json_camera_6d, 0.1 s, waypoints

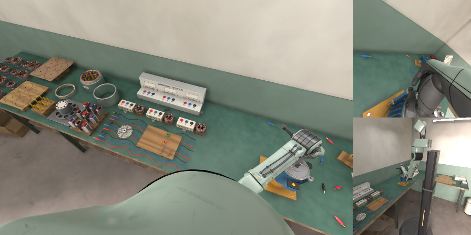R 592 178 780, 4 58 82, 97 -21 10, 6, tips 22 38 128, 24 74 131, 8 52 90, -13 49 80. Base. Head 19 54. Camera 923, 0 -58 -81
{"arm": {"position": [0.592, 0.178, 0.780], "rotation": [-0.223, -0.790, 0.571, 0.974, -0.206, 0.095], "gripper": 0.006, "thumb": [0.022, 0.038, 0.128], "index": [0.024, 0.074, 0.131], "middle": [0.008, 0.052, 0.090], "ring": [-0.013, 0.049, 0.080]}, "base": [0.000, 0.000, 0.000], "head": [0.336, 0.950]}

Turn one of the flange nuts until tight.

{"arm": {"position": [0.595, 0.180, 0.785], "rotation": [-0.442, -0.727, 0.525, 0.896, -0.385, 0.221], "gripper": 0.007, "thumb": [0.021, 0.038, 0.129], "index": [0.024, 0.074, 0.130], "middle": [0.008, 0.052, 0.090], "ring": [-0.013, 0.048, 0.080]}, "base": [0.000, 0.000, 0.000], "head": [0.333, 0.950]}
